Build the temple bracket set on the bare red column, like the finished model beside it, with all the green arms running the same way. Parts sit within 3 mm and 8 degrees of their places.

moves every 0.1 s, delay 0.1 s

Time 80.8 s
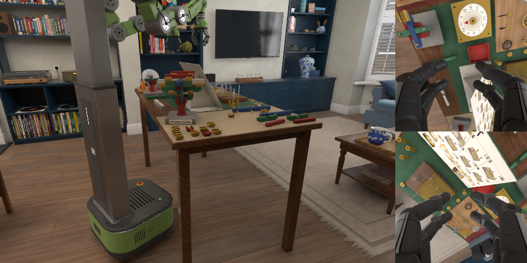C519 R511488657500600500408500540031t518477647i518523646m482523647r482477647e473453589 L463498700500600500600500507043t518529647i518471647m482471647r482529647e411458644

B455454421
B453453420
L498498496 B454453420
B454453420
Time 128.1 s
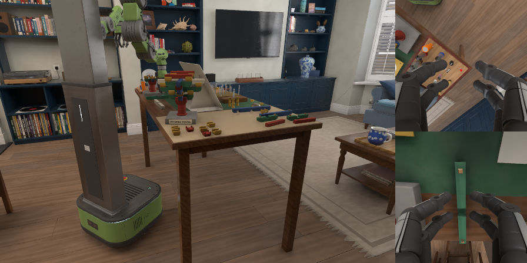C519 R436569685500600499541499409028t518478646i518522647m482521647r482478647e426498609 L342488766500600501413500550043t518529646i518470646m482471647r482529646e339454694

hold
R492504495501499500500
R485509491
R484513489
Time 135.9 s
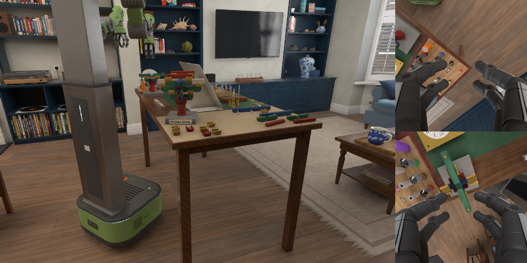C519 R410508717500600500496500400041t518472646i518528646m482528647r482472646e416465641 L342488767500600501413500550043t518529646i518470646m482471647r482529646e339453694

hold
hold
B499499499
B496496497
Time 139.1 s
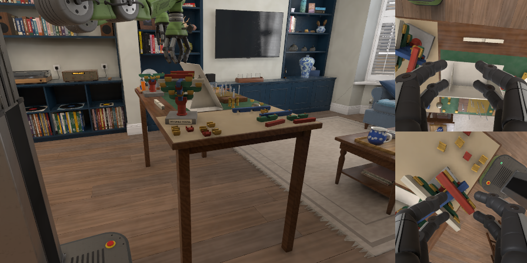C519 R481508509500600500437500422041t518472646i518528646m482528647r482472646e440465443 L456488589500600500461500592043t518529646i518470646m482471647r482529646e410453531

B484481486
B488486489
B492491493
B496496497
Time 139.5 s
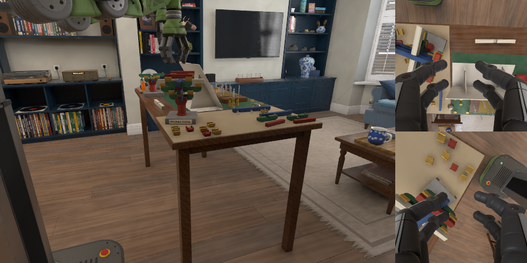C519 R480508495500600500434500425041t518472646i518528646m482528647r482472646e438465433 L459488576501600500464500593043t518529646i518470646m482471647r482529646e411453522

hold
hold
B500499501
B502496503
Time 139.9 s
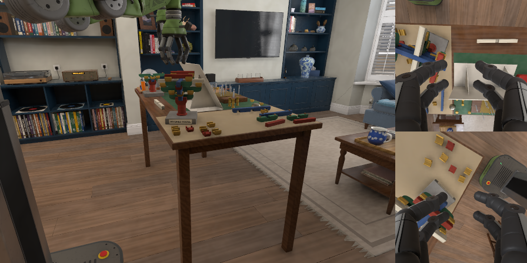C519 R480508495500600500434500425041t518472646i518528646m482528647r482472646e438465432 L459488576501600500465500593043t518529646i518470646m482471647r482529646e411453521

B505491507
B508486512
B512481517
B515476522
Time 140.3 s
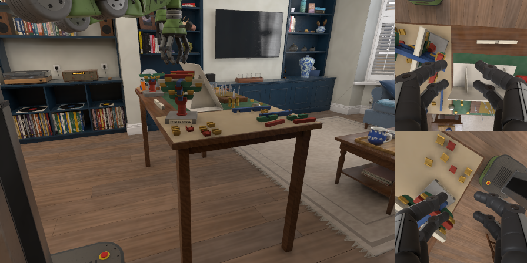C519 R481508494500600500436500423041t518472646i518528646m482528647r482472646e442465430 L458488575501600500462500593043t518529646i518470646m482471647r482529646e413453518

B518472526
B521468530
B524464533
B526459537
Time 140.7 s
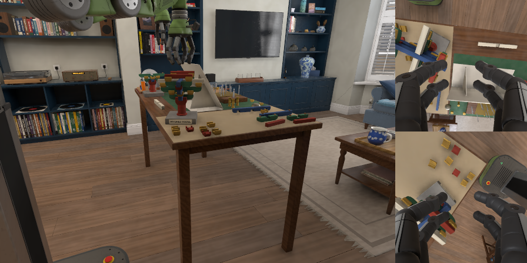C519 R488508494500600500443500418041t518472646i518528646m482528647r482472646e454465427 L458488573501600500455500589043t518529646i518470646m482471647r482529646e417453513

B528455541
B531453544
B533450547
B535447549
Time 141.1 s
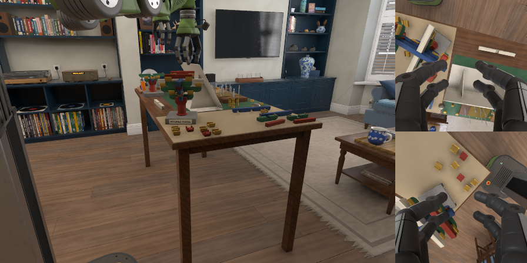C519 R496508495500600500453500412041t518472646i518528646m482528647r482472646e472465425 L457488569501600500444500583043t518529646i518470646m482471647r482529646e424453504

B537444551
B539443553
B540441556
B540440557
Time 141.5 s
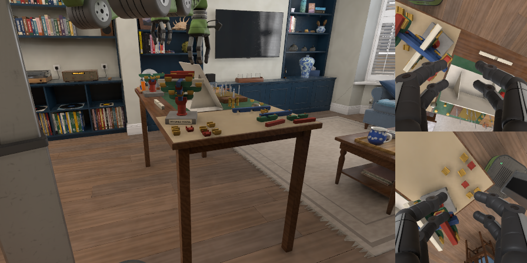C519 R507508498500600500468500405041t518472646i518528646m482528647r482472646e495465425 L456488565501600500431500573043t518529646i518470646m482471647r482529646e434453495

B541439557
B541439557
B541438557
B541439557
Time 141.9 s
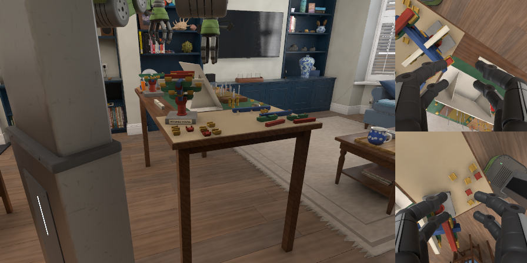C519 R518508503500600500485500401041t518472646i518528646m482528647r482472646e518465429 L456488560501600500420500560043t518529646i518470646m482471647r482529646e447453488

B541439557
B540441555
B538442553
B537444552
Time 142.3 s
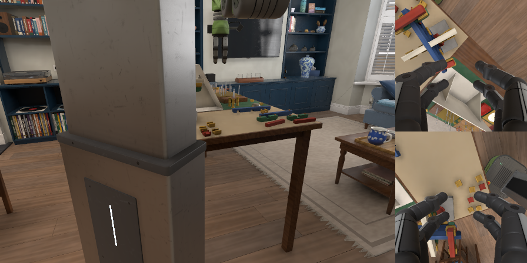C519 R527508509500600500500500400041t518472646i518528646m482528647r482472646e535465434 L457488556500600500412500547043t518529646i518470646m482471647r482529646e457453484

B536447550
B534449548
B531452544
B529455541
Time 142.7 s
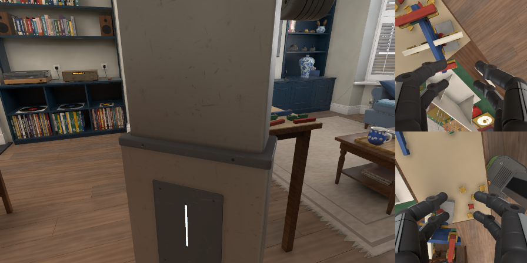C519 R534508516500600500515500401041t518472646i518528646m482528647r482472646e554465443 L459488552500600501406500533043t518529646i518470646m482471647r482529646e469453480

B527459538
B524463535
B521467531
B518471526
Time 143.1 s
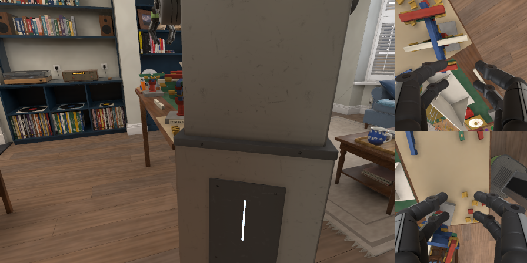C519 R540508523500600500527500404041t518472646i518528646m482528647r482472646e570465454 L461488549500600501402500521043t518529646i518470646m482471647r482529646e481453479

B515476522
B512480518
B509485514
B506490509
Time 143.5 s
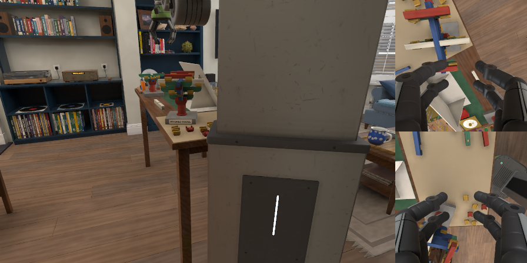C519 R543508526500600500533500406041t518472646i518528646m482528647r482472646e575465458 L462488548500600501401500515043t518529646i518470646m482471647r482529646e485453479

B503496504
B504499501
B509500500
B517500500
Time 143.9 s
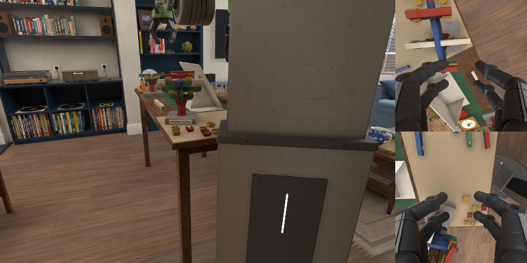C519 R543508527500600500535500406041t518472646i518528646m482528647r482472646e577465462 L462488548500600501401500513043t518529646i518470646m482471647r482529646e486453480

B525500500
B533500500
B539500500
B544500500
